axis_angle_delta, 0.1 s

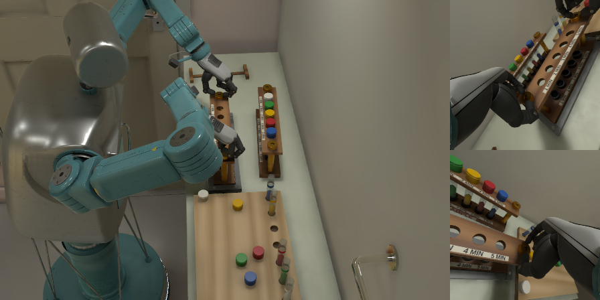R 444 -60 110, 5 -1 -100, 90 -43 5, 12, tips 11 29 104, 17 67 106, 7 44 64. L 451 192 110, 5 -3 -100, -90 43 -5, 12, tips 21 -28 105, 18 -66 106, 6 -44 64. Base. Camera 367 -966 1066, 6 70 -72, 100 -8 0

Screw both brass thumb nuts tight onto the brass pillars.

right position: 0.0 -0.2 -1.1; rotation: -0.28 0.72 -0.63 0.8; gripper: 0.0; thumb: 0.8 1.6 -0.5; index: 0.3 -1.7 -0.7; middle: 0.0 0.1 -0.1
left position: -0.1 -0.2 -1.0; rotation: 0.40 0.63 -0.67 0.9; gripper: 0.0; thumb: -0.2 -1.8 -0.7; index: 0.3 1.6 -0.7; middle: 0.0 -0.1 -0.1
base: 0.0 0.0 0.0
